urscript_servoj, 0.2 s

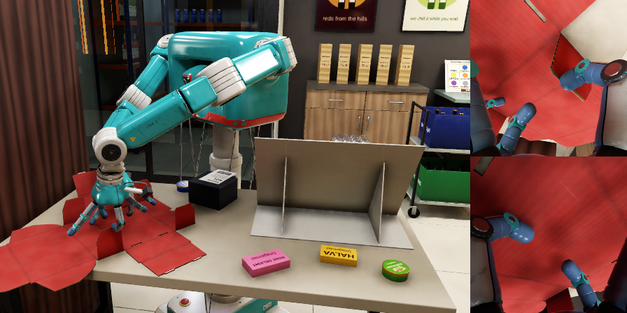R joints 59 -9 -51 37 56 -65 -44, 476 104 13, 0 34 -94, 2 94 34, 42, tips 0 -27 111, 96 0 108, 0 28 111, -97 0 108. L joints 78 36 -102 53 116 -56 -66, 577 226 71, 1 -18 -98, 0 98 -18, 38, tips 0 23 109, 95 0 109, 0 -28 111, -95 0 110. Torso joints 503. Base. Camera 940 1073 535, -64 -70 -31, -74 68 1
servoj([1.0366, -0.1488, -0.8883, 0.6409, 0.9831, -1.1385, -0.7616]) # right
rq_move(170) # right
set_thumb([0.000, -0.027, 0.111]) # right
set_index([0.096, 0.000, 0.108]) # right
set_middle([0.000, 0.028, 0.111]) # right
set_ring([-0.097, 0.000, 0.108]) # right
servoj([1.3686, 0.6261, -1.7739, 0.9271, 2.0325, -0.9800, -1.1559]) # left
rq_move(179) # left
set_thumb([0.000, 0.023, 0.109]) # left
set_index([0.095, 0.000, 0.109]) # left
set_middle([0.000, -0.028, 0.111]) # left
set_ring([-0.095, 0.000, 0.110]) # left
set_torso([0.503])
set_base([0.000, 0.000, 0.0000])

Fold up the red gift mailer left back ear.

servoj([1.0216, -0.1586, -0.8738, 0.6003, 1.0044, -1.0966, -0.8116]) # right
rq_move(166) # right
set_thumb([0.000, -0.029, 0.113]) # right
set_ring([-0.096, 0.000, 0.108]) # right
servoj([1.3582, 0.5415, -1.7738, 0.8618, 2.0110, -0.9846, -1.1230]) # left
rq_move(158) # left
set_thumb([0.000, 0.034, 0.115]) # left
set_index([0.097, 0.000, 0.107]) # left
set_ring([-0.097, 0.000, 0.108]) # left
set_torso([0.502])
